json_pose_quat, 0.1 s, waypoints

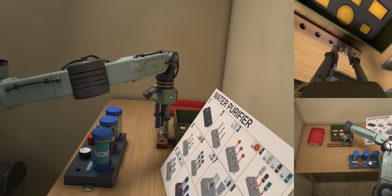R 795 62 66, 0 0 -100, 26 -96 0, 28. Base. Camera 530 -863 459, 20 94 -29, 98 -20 4
{"arm": {"position": [0.795, 0.062, 0.066], "rotation": [0.002, 0.991, 0.134, -0.001], "gripper": 0.028}, "base": [0.000, 0.000, 0.000]}

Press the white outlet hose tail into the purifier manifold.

{"arm": {"position": [0.795, 0.062, 0.056], "rotation": [0.002, 0.991, 0.133, 0.000]}}
